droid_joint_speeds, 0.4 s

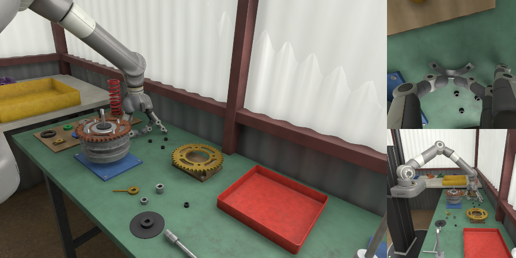R joints -54 58 -41 92 32 54 -12, 613 253 758, 5 -1 -100, 99 -14 5, 10, tips 0 -19 158, 30 106 172, 0 14 160, -30 102 174. Torso joints 705. Base. Camera 140 -581 1243, 61 66 -44, 75 -66 5

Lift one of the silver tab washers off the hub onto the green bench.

[0.00, 0.01, 0.00, -0.01, 0.00, 0.00, 0.00, 1.00, 0.000, 0.000, 0.000, 0.000, 0.000, 0.000, 0.000, 0.000, 0.000, 0.000, 0.000, 0.000, 0.000, 0.000, 0.000, 0.000]
